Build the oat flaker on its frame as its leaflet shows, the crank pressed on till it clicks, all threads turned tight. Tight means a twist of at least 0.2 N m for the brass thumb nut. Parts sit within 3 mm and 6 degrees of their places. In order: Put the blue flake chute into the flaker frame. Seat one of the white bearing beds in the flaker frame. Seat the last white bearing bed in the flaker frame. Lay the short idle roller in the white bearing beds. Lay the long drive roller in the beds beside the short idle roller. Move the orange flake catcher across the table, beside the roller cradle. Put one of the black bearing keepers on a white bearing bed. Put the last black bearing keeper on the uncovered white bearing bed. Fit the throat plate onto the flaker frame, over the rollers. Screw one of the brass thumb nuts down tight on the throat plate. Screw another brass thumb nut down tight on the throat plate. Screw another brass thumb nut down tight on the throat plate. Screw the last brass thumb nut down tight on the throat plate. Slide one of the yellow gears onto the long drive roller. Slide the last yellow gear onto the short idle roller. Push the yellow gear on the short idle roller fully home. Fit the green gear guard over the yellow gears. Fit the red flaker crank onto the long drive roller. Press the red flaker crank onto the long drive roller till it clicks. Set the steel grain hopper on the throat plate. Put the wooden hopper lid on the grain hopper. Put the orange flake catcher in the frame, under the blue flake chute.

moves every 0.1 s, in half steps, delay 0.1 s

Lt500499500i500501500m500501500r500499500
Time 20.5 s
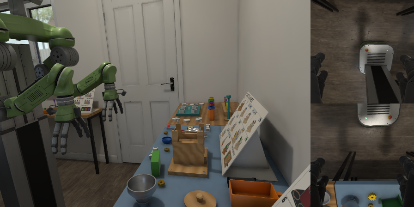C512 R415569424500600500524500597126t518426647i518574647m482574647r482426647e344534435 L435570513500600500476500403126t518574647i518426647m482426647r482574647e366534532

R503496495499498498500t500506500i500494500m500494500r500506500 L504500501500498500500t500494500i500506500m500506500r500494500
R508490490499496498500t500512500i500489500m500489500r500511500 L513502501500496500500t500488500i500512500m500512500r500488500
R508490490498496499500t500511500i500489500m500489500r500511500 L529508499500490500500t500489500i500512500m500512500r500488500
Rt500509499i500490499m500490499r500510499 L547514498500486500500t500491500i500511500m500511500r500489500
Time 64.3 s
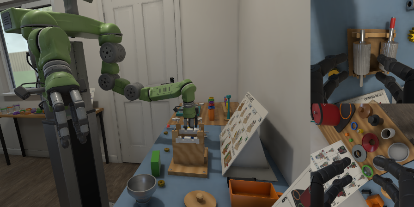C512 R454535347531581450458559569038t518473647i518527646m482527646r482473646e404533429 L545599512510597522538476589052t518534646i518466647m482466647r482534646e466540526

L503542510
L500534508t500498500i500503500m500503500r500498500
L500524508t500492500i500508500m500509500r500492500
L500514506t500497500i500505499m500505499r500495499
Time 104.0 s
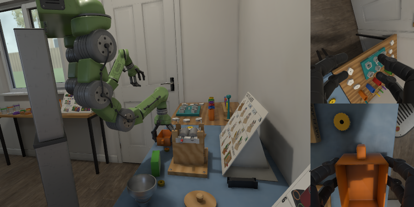C512 R504608506501600500404501527074t518455647i518544646m482544646r482455646e459556444 L467536618532581550545441567051t519534646i518467647m482466646r482534646e416539540

Rt500500501i500500501m500500501r500500501
Rt500499500i500501500m500501500r500499500
R499500498t500499500i500501500m500501500r500499500
Rt500499500i500502500m500502500r500499500
Rt500498500i500502500m500502500r500498500
Rt500496500i500505500m500505500r500496500
Rt500497500i500504500m500504500r500497500
Rt500499500i500502500
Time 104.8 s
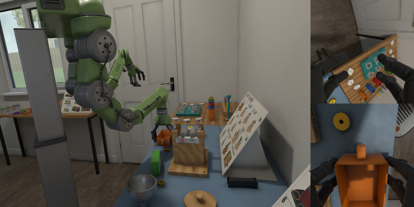C512 R504608506501600500404501527083t518450647i518549647m482549647r482450647e459557444 L467537618532581550545441567051t519534646i518467647m482466646r482534646e416539540

hold
R499492498t500497500i500504500m500504500r500497500
R499482498
R499466498m500503500r500497500
R499448498
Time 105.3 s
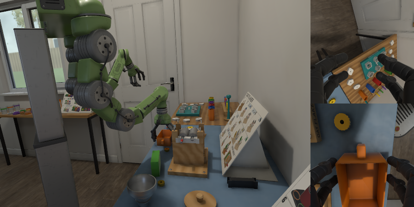C512 R504607506501600500404501527090t518447647i518553647m482553647r482448647e459556444 L467536618532581550545441567051t519534646i518467647m482466646r482534646e416539540

R498444499
R498456499
R499474498
hold
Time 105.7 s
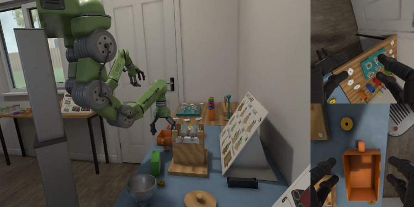C512 R504597506501600500404501527092t518447647i518554647m482554647r482446647e459553445 L467536618532581550545441567051t519534646i518467647m482466646r482534646e416539540

hold
hold
hold
R504488493502498499500t500507500i500495500m500495500r500505500
R512476484501494498500t500513500i500489500m500490500r500510500
